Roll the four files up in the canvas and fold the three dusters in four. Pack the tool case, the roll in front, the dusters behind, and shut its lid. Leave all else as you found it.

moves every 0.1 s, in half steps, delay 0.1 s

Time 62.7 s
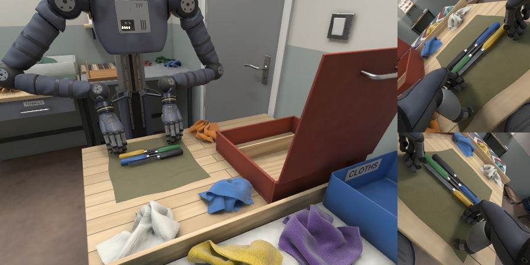C527 R423621454499600501557501418045t515516625i521577626m504577625r487578622l472580610e330556466 L469621475500600501474499597046t515484624i521423626m504423626r487422622l473420609e518571558

L500506500502500501500
Rm500501500 Lm501499500
R499510502t501500499 L502508501i501499500
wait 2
R499508502i501501500 L500506500m500498500
hold
Rm500501501
Ri501501500
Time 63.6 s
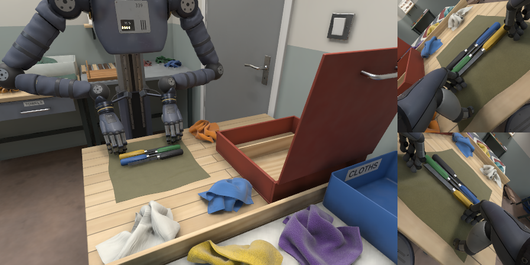C527 R423621454500600501557501418046t515516624i521577625m504577625r487578622l472580610e330557467 L469621475499600501474499597046t515484624i521423625m504422625r487422622l473420609e518571558

hold
Ri501501500
Ri501501500
Rt500503501i500498501m500498501r500496500l500498500 Lt500496500i500502500m499502500r500504500l500503500
R497510501t500504500i500496500m500496500r500495500l500497500 L499508502t500495500i500505500m500504500r500505500l500504500
Rt500504500m500495500r500495500l500497500 Lr500505500l500504500
Rt500504500i500495500m500495500r500494500l500496500 Lt500496500m500504500r500506500l500504500
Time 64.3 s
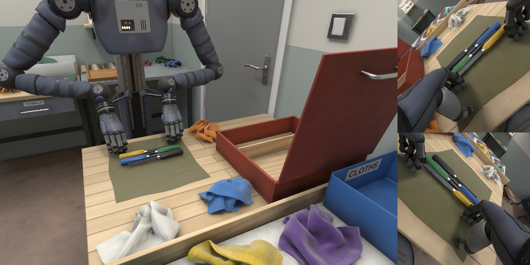C527 R424622454500600500557500418040t515519624i521575625m504574625r487573622l472577610e330557467 L469621474499600501474499597040t515480624i521425625m504425625r488427622l473424609e518571558

R496508503t500504500m500496500r500494500 Lt500496500i500505500m500504500r500505500l500505500
Ri500496500m500496500r500494500l500496500 Lt500496500m500504500r500506500
Rt500504500i500495500m500495500r500494500l500496500 Lt500496500i500505500m500504500r500506500l500505500
Rt499504500m500496500r500494500l500496500 Lt500496500i500505500m500504500r500506500l500505500
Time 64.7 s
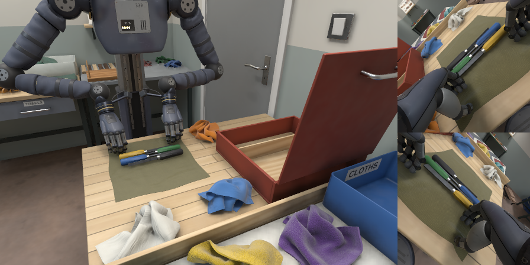C527 R424621454500600501557501418033t516523624i521574625m504569625r487566622l472573610e330557467 L469621474499600501474499597033t515476624i521427625m504430625r488433622l472429609e518571558

R496510503i500495500m500496500r500494500l500495500 Lt500496500i500505500m500504500r500506500l500505500
Rt500504500i500494500m500496500r500494500l500495500 Lt500496500i500506500m500504500r500506500l500505500
Rt500504500i500494500m500496500r500494500l500494500 L501506503t500495500i500506500m500504500r500506500l500505500
Rt500504500i500493499m500496500r500494500l500494500 Lt500495500i500506500m500504501r500506500l500505500
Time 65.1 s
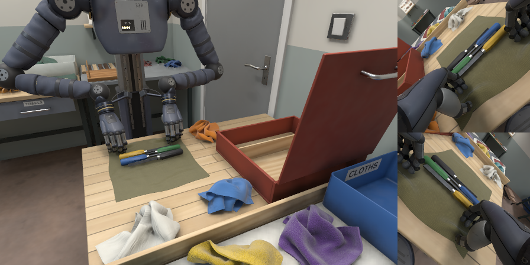C527 R424621454500600500557500418026t515527624i521572626m504564625r487559622l472567610e330557467 L469621474499600501474499597024t515472624i521430626m504435625r487441622l472435609e518571558

R495510504t500504500i500492499m500495500r500494500l501494500 L501508503t500496500i500507500m500504501r500506500l500506500
Rt500504500r500494500l501494500 L500508504t500495500i500507499m500505500r500506500l500506500
Rt500504500m500495500r500494500l500494500 Lt500495500i500508499m500506499r500506500l500506500
Rt500504500i500495500m500495500r500494499l500494500 Lt500495500i500508500m500506500r500506500l500506500
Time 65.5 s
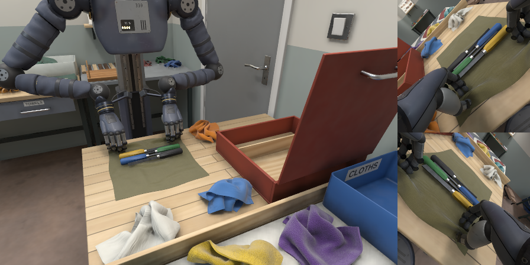C527 R424621454500600501557501418015t515532624i521566625m504558625r487551622l472559610e330557467 L469621474499600501474499597011t515465625i521437626m504441625r487449622l472443609e518571558

Rt500505500i500495500r500495499l500494500 Lt500495500i500506500m500505500r500505499l500506500
Rt500505500i500495500m500495500l500494500 Lt500495500i500506500m500505500l501506500
Rt500505500i500494500m500495500l500494499 L500510504t500495500i500501499m500506500l501505500
Rt500505500i499494500m500495500l500495499 Lt500495500m500505500
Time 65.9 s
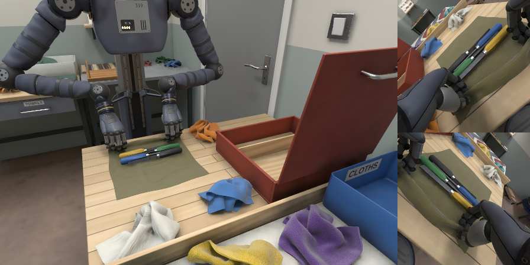C527 R424621454500600501557501418005t515537624i522563626m504552625r487547621l472551609e330557467 L469621474499600501474499597000t515460625i521441626m504448626r487453621l473450610e518571558

Rt500505500i499493500m500495500 Lt500494500m500505500
Rt500505500i500492499m500495500 Lt500494500m500505500
R495510502t500506500i500491499 L501508503m500501499r500498500l500498500
Rt500506500i500491499 Lt501485494i500508498m500505498
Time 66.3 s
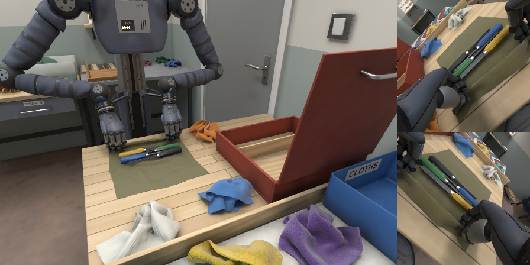C527 R424621454500600501558501418000t515540625i521557626m504549626r487547621l472549609e330557467 L469621474499600501474499597000t515458626i521440625m504449626r487453621l473451610e518571558

Ri500493499m500499499 Lt503470486i499516494m501510495r500501500l500501500
Rt500502499i500492499 Lt504461479i499521492m501514494l500501500
Rt500509497i499493498m500497498 Lm501513494
Rt502525491i498487495m501493497 Lt503463480
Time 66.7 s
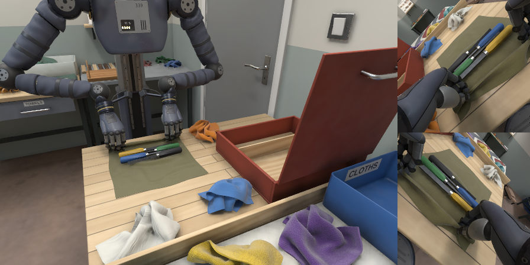C527 R424621454500600501558501418000t515541626i522554627m504550626r487547621l472549609e330557466 L469621474499600501474499597000t521454625i530444625m507452625r487453621l473451609e518571558

Rt504538483i498481491m501489495 Li491517492
Rt505543478i498478489m501488493 Li490516493
Ri499477489 Li491517492
Rm501487493 Li495520491
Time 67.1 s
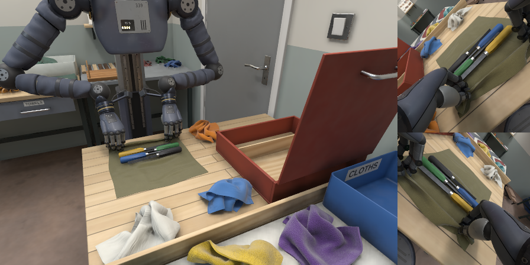C527 R423621454499600501557501418000t517543626i522555627m508551626r487547621l472549609e330557466 L468621474499600501474499597000t520453625i524441626m508451626r487454621l473451609e518571558

hold
Li496521491
R497510501 L505510503
hold
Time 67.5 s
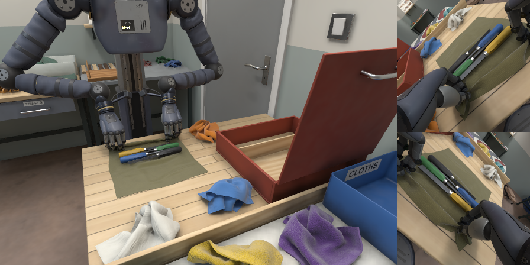C527 R423621454500600501557501418000t517543626i522555627m507551626r487547621l472549609e330557466 L468621474499600501474499597000t520453625i518441626m507453625r487454621l473451609e518571558

hold
R497508501
hold
R497510501
hold
hold
hold
L505510503
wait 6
R498506499504500502500 L506504501505500498500
R499500497505500503500 L507498499507500499500
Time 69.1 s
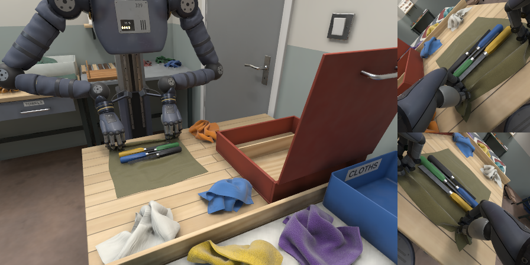C527 R423621454500600501558501418000t517543626i522555627m507551626r487547621l472549609e330557466 L468621474499600501474499597000t520453624i518441626m506455624r487454621l473451609e518571557

R500490491507500504500 L509490496508498502500
R502482488507500504500 L507480495508498502500i502522491
R504478488509500505500 L506476492508500502500
R504478488509500505500 L507476490508500502500
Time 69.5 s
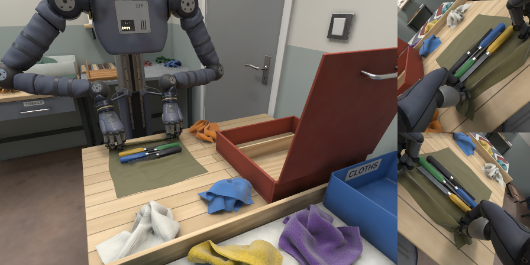C527 R424618453497600507557508419000t517543626i522555627m507551626r487547621l472549609e331556463 L470618474497600508474492596000t523452624i523440626m506459621r487454621l473451609e518571555

R506478485509500505500 L507478488510500503500
R507480483511500506500 L507480486512500504500m500501500
R509482482511500506500 L509484482512500507500
R509484482512500507500 L508484480512500507500
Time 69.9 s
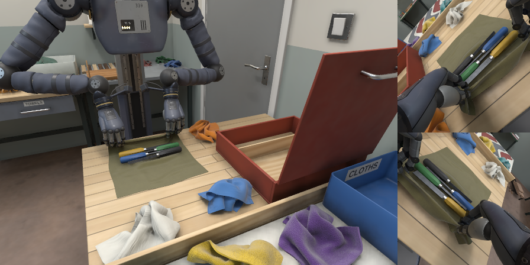C527 R425614450493599514557515419000t517544626i522556627m507551626r487547621l472549609e333555459 L471614471495599514474485595000t522450624i525439627m505461621r487454621l473451609e519571549

R508484480512500507500 L510484481512500504500
R509486478512500504500 L510486481512500504500
R509488478512500504500 L509488478511500506500
R511490479511500506500 L509490478511500506500
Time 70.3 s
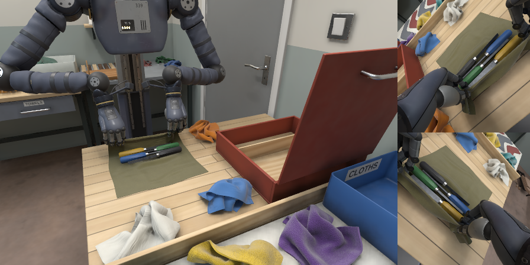C527 R427611446489597522556524421000t517544625i522556627m507551626r487547621l472549609e337554454 L473611467491597523475475594000t522450624i525439627m505461621r487454621l473451609e519572543

R512490477511500506500 L512492477512500504500
R510492476511500506500 L512492477511500506500
R510494476509500505500 L510494476509500505500
R510496476509500505500 L509494478509500505500
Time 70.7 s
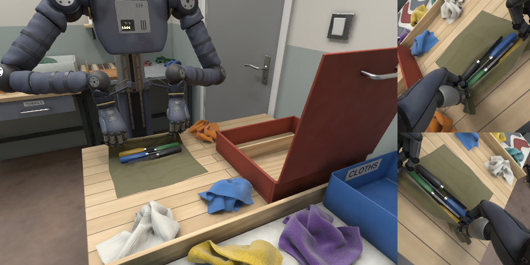C527 R429609441485594531555534424000t517544625i522556627m507551627r487547621l472549609e342554450 L475609462487594531476466591000t521450624i525439627m505461621r487454621l473451609e519571536

R508496481507500504500 L509496482507500504500
R507496488506500501500 L507496486505500503500
hold
R501498498
